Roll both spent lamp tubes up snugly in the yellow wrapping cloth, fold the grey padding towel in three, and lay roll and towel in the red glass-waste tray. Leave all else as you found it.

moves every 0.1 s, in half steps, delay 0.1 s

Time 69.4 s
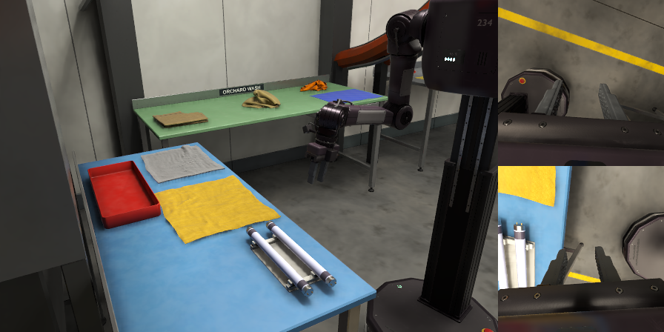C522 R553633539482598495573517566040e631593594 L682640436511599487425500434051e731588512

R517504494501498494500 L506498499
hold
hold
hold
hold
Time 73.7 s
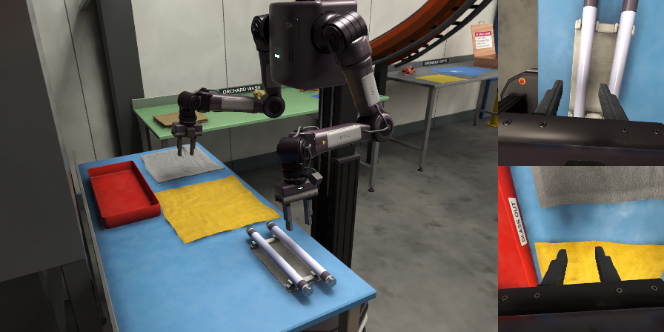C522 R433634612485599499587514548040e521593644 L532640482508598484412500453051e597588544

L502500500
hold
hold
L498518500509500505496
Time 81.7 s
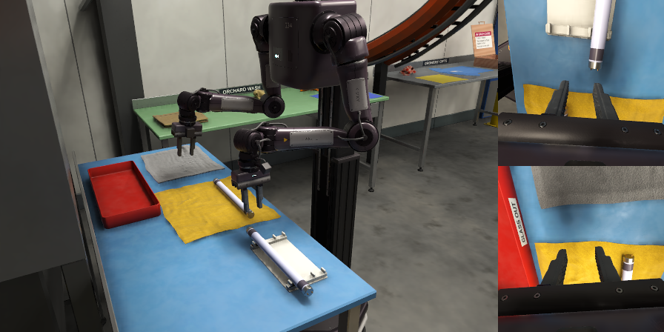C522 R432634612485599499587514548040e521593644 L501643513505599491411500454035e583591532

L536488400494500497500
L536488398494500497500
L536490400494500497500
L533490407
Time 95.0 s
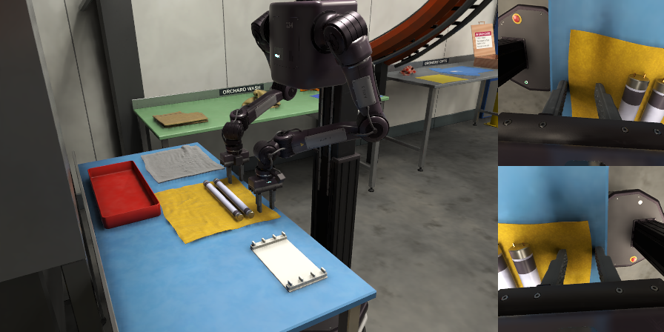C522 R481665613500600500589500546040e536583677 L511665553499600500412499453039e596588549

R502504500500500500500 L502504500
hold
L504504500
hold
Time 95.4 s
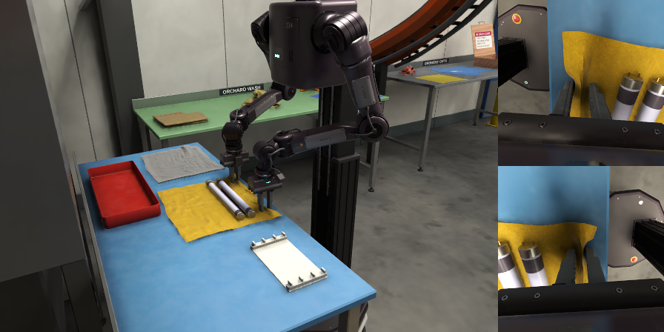C522 R481665613499600500589501546007e536583678 L510665553499600500412499453015e596588549

hold
hold
hold
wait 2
R515494508 L517494506
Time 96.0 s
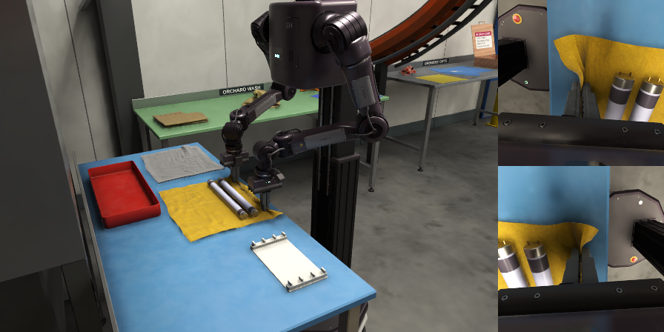C522 R481665613499600500589501546003e536583678 L510665553500600500412500453002e596588549

R529484513 L529486511
R534482516 L534484516
R536488516 L534488516
R532486516500500498500 L534490516
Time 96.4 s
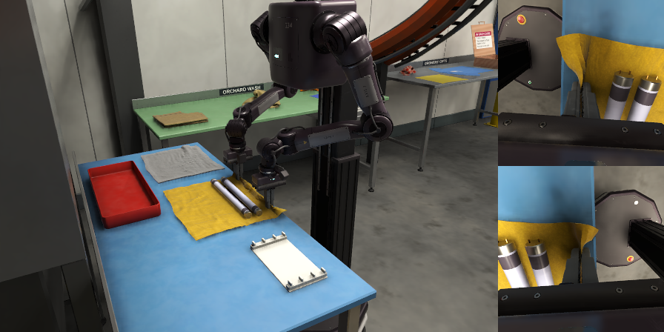C522 R486663616500600500589500546003e539580681 L515663555500600500412500453002e600587547

R525480513503500494500 L529484513502500498500
R504472502505500491500 L510472503505500493500
R481466490508500487500 L489464493508500487500
R462472479510500483500 L472472485508500483500
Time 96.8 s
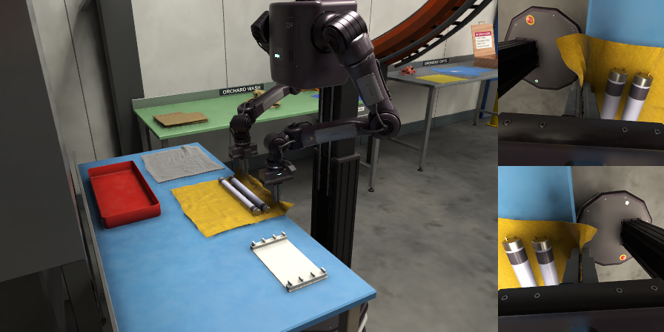C522 R490658618504600501589496546003e546578679 L520659558502600502412503453002e604585545

R452484476512500479500 L462482479508500481500
R447492474512500481500 L456490477511500479500
R445496471510500483500 L452494476510500481500
R446500476508498485500 L452500478508500485500
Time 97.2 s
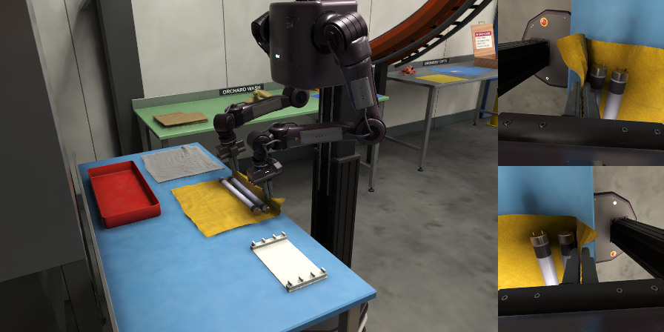C522 R481654613518598509587480545003e545587653 L512654553516598509413519454002e591590547

R448504476505500489500 L452504476506500487500
R452506476505500493500e435514456 L454506477505500489500
R454506477505500493500e438508463 L458506477503500490500
R460504479503500494500 L464504480503500494500
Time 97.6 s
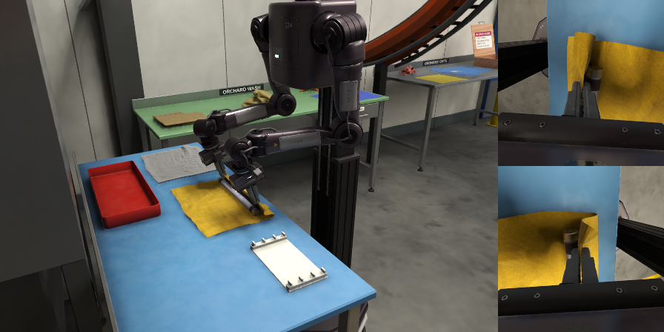C522 R469655607527595514584469544003e530592640 L501655548527595515416531456002e575593548

R468502484502500496500 L470502484
R483500492 L483500492500500500500
hold
hold
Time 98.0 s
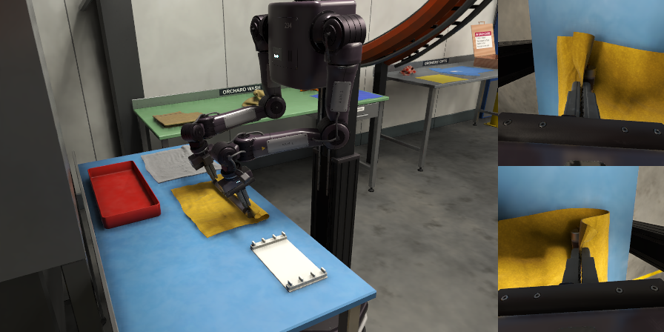C522 R461656603531594516583465544003e521592636 L494656544530594516417534456002e566593548

hold
L502500500
hold
hold
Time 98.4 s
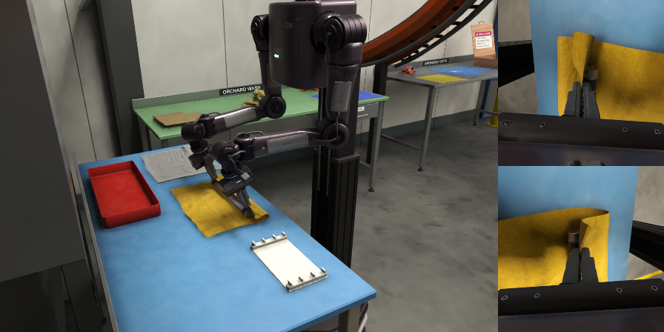C522 R462656603530594516583466544003e521592636 L495656544530594516417534456002e566593548

R502500502 L502500498
R502500502
L502500500
hold
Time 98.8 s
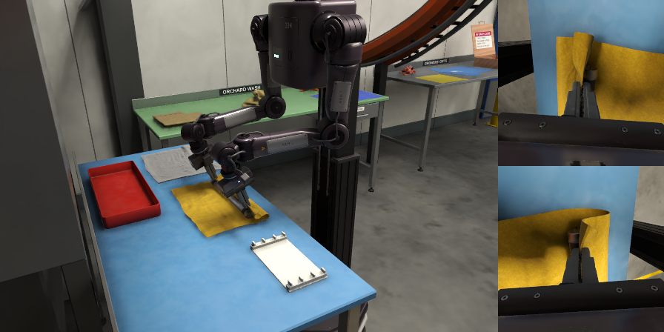C522 R461656603530594516583466544003e521592636 L494656544530594516417534456002e566593548

hold
R489500495 L489500493
R477500489 L479500488
R483500492 L485500492
R494500497
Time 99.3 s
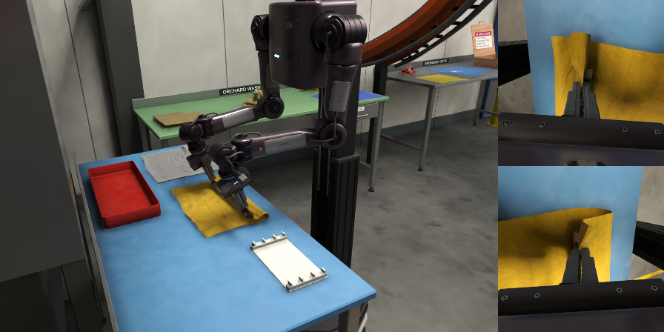C522 R459656602530594516583465543003e518592635 L492656543530594516417534456002e563593548

R502498500
L504498500
hold
hold
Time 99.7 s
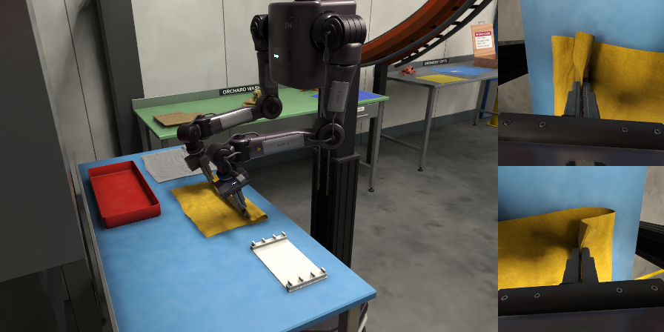C522 R458656601530594516583466543003e518592635 L491656543530594516417534456002e562593548

hold
hold
hold
R504498500500500500520 L502498500500500500520
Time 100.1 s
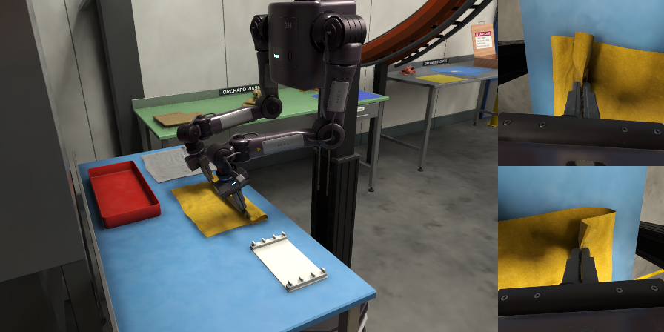C522 R458656601530594516583466544003e518592635 L491656543530594516417534456002e562593548

hold
hold
hold
hold
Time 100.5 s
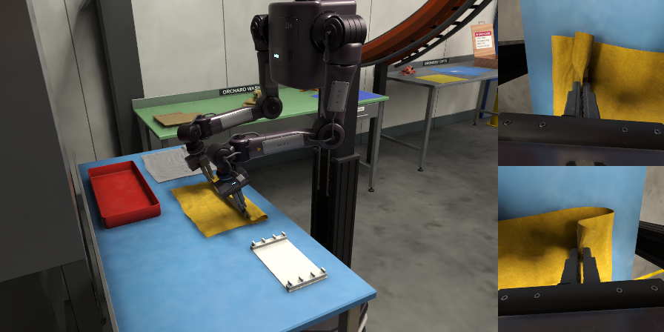C522 R458656601530594516583466544013e518592635 L491656543530594516417534456002e562593548

hold
hold
hold
hold
